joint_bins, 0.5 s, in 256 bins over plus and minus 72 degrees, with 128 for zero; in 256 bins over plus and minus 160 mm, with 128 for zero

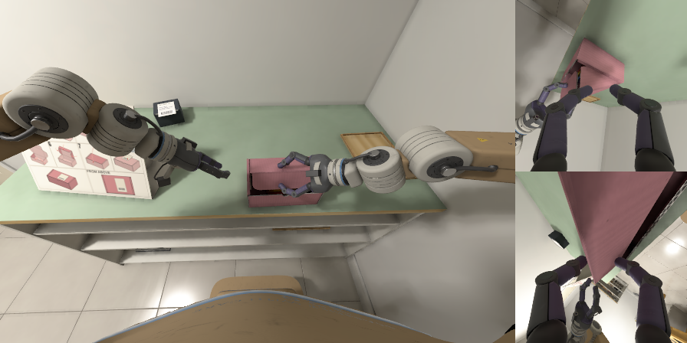R joints 87 49 -98 131 -30 -26 -41, 399 -83 133, 44 65 -62, -81 -2 -59, 41, tips 0 -29 146, 0 29 147. L joints 84 41 -72 121 -65 -8 28, 406 87 162, 27 -58 -77, 78 60 -17, 25, tips 0 21 146, 0 -21 147. Torso joints 460. Base. Head -2 51. Camera 100 -2 524, 63 -2 -78, -3 -100 0

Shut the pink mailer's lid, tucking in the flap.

120 129 126 132 134 120 120 46 128 133 127 128 122 127 133 124 128 121 122 136 128 52 128 128 128 128 128 128 128 128 128 128 128 128
